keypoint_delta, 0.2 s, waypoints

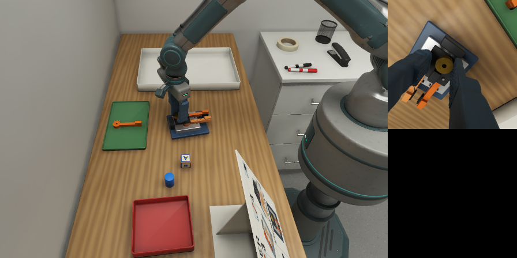R -47 671 716, -1 100 0, -55 -1 84, 33. Base. Camera 736, 2 73 69, 100 -3 0

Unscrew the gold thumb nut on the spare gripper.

R500500500489500516510500484 B500500500
